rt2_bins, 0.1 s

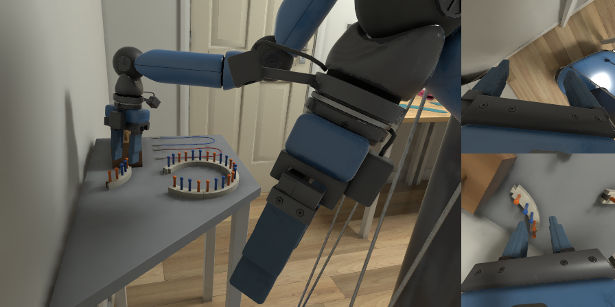R 564 -332 71, 10 9 -99, -84 53 -4, 38. L 386 230 214, 34 0 -94, -60 -78 -21, 94. Base. Camera 482 445 397, -21 -90 -38, -98 21 6

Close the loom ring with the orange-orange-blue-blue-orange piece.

0 130 127 127 129 129 136 151 128 128 128 128 128 128 0 128 128 128
